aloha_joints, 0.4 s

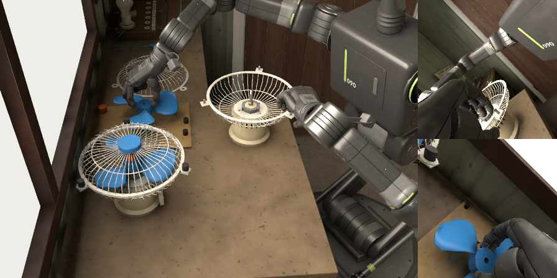R joints 117 51 -103 92 67 -72 66, 627 -304 901, 0 0 -100, 94 -34 0, 35, tips 15 20 124, 24 68 126, 6 71 126, -9 40 59, -21 40 53. L joints 77 44 -47 115 129 -68 -48, 365 39 987, -9 -50 -86, 35 79 -50, 25, tips 15 -27 125, 21 -67 125, 5 -66 126, -12 -68 121, -27 -69 109. Torso joints 171. Base. Camera 997 760 1698, -37 -67 -64, -87 48 -1
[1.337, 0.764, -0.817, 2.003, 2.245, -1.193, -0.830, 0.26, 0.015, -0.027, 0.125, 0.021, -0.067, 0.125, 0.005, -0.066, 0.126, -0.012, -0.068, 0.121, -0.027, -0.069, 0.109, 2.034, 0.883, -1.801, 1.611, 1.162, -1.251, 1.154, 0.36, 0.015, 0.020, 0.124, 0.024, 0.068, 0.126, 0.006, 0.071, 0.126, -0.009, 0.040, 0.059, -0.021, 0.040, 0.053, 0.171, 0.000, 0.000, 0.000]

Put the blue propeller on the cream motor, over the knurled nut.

[1.334, 0.765, -0.819, 2.001, 2.244, -1.193, -0.834, 0.26, 0.015, -0.027, 0.125, 0.021, -0.067, 0.126, 0.005, -0.066, 0.126, -0.013, -0.067, 0.121, -0.028, -0.069, 0.109, 2.177, 0.950, -1.725, 1.744, 1.356, -1.291, 0.883, 0.20, 0.017, 0.040, 0.120, 0.023, 0.059, 0.124, 0.006, 0.062, 0.123, -0.010, 0.041, 0.057, -0.021, 0.041, 0.051, 0.172, 0.000, 0.000, 0.000]
